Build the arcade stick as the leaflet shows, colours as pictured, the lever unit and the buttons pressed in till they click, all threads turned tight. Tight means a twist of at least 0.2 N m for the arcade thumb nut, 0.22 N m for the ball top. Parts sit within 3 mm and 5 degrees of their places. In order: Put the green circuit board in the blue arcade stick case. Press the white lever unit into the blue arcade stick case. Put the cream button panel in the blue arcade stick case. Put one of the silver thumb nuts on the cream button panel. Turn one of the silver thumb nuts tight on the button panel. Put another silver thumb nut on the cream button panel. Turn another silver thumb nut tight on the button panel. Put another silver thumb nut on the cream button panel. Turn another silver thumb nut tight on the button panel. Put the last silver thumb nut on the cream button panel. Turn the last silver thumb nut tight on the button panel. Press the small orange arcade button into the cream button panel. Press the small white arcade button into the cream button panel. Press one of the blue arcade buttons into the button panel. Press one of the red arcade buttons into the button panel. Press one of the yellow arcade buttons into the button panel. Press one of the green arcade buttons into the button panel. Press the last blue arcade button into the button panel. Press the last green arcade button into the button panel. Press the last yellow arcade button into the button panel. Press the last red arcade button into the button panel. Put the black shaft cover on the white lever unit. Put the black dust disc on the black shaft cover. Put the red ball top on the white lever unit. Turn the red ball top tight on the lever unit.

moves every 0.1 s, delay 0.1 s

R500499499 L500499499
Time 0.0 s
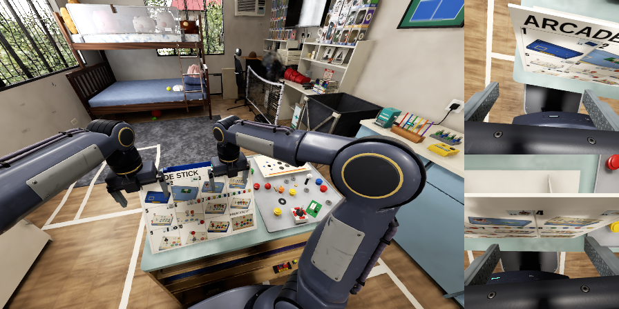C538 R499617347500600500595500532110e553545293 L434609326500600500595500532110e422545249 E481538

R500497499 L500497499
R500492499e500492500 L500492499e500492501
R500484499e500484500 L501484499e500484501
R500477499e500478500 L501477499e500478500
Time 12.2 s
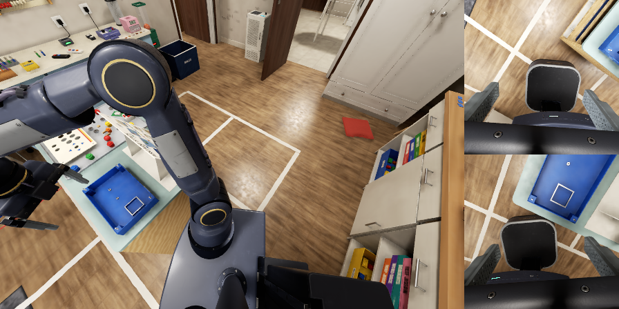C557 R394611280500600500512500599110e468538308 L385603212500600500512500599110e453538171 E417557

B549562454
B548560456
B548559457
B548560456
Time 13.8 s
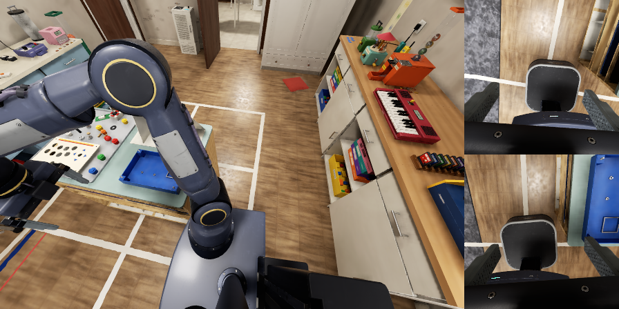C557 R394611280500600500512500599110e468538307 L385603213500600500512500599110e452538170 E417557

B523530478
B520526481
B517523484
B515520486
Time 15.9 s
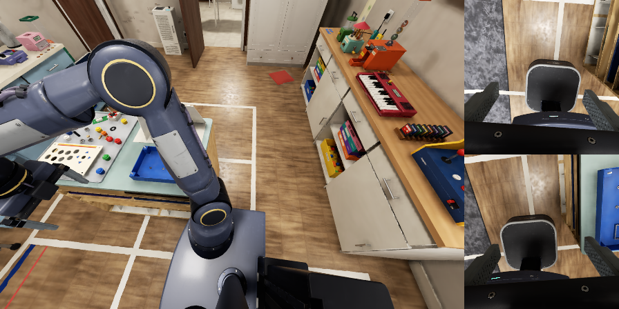C557 R394611280500600500512500599110e467538306 L385603212500600500512500599110e450538168 E417557

B537507490
B542509489
B548510487
B553511486
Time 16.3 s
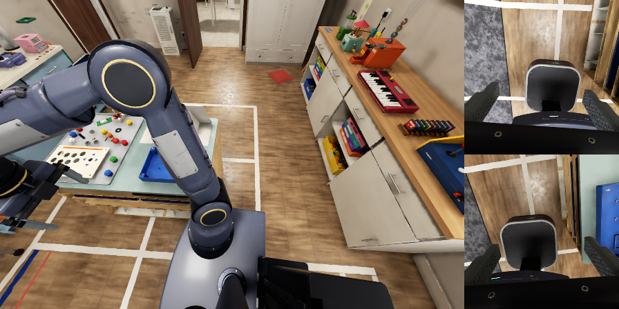C557 R394611280500600500512500599110e468538306 L385603212500600500512500599110e452538168 E417557

B558512485
B560513485
B564513483
B568513482
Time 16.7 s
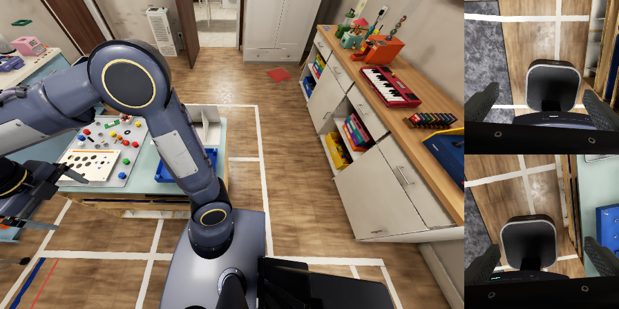C557 R394611280500600500512500599110e469538306 L385603212500600500512500599110e453538168 E417557

B569514482
B572515482
B575515481
B575515481
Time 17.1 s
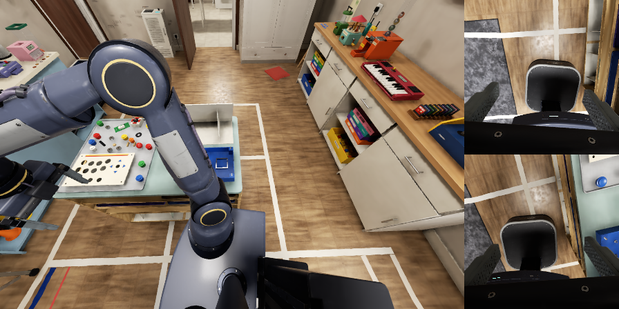C557 R394611280500600500512500599110e470538306 L385603213500600500512500599110e454538168 E417557

B575515480
B574515480
B575515481
B573515481
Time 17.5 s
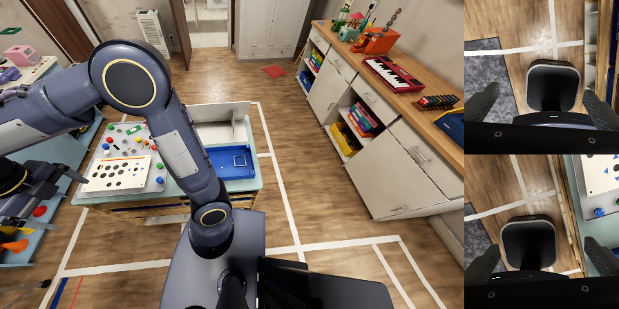C557 R394611280500600500512500599110e470538306 L385603212500600500512500599110e454538168 E417557

B572514481
B571514481
B568514483
B565513484
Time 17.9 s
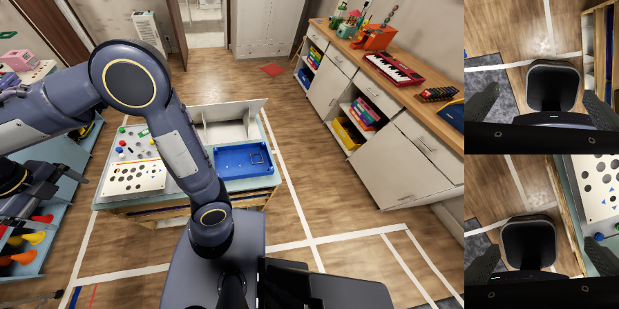C557 R394611280500600500512500599110e470538306 L385603212500600500512500599110e454538168 E417557

B561512484
B556511485
B552511486
B547510488
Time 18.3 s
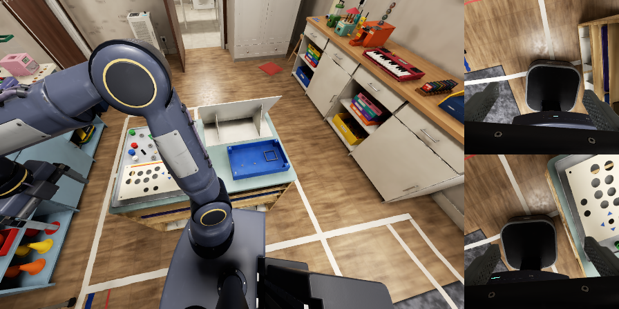C557 R394611280500600500512500599110e469538306 L385603212500600500512500599110e453538168 E417557

B541509490
B537508491
B531506492
B525505493
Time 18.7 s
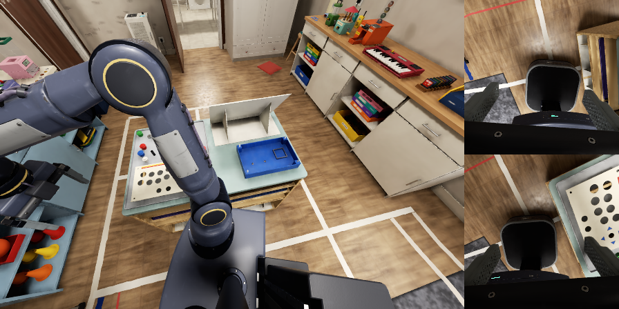C557 R394611280500600500512500599110e469538306 L385603212500600500512500599110e452538168 E417557

B519504495
B512503497
hold
hold
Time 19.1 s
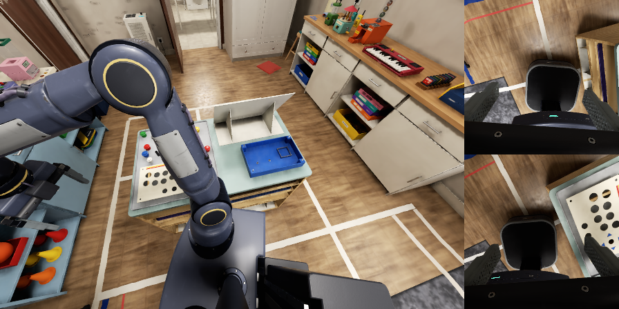C557 R394611280500600500512500599110e467538306 L385603212500600500512500599110e451538168 E417557

hold
hold
hold
R501503506500501500460
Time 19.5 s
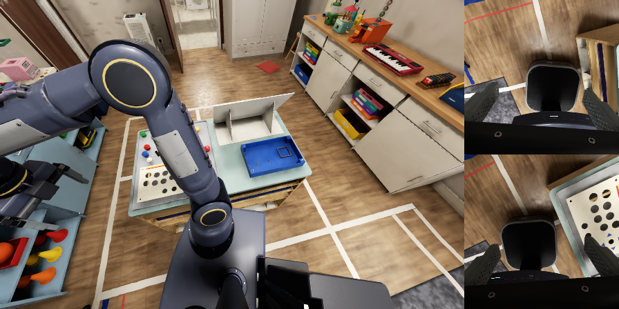C557 R394611280500600500512500599110e467538306 L385603212500600500512500599110e450538168 E417557

R502506514500502500460
R503513527500504500460
R503519538500505500500
R504523546500506500500
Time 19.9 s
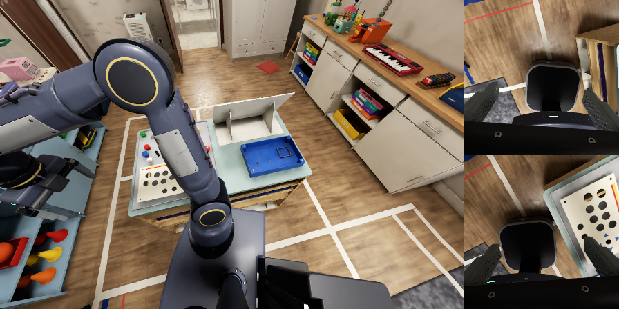C557 R394615288500600500516500599102e468538307 L385603212500600500512500599110e449538168 E417557

R504524548500506501460
R504525549500507501500
R505526551501507500500
R504526551501507500500
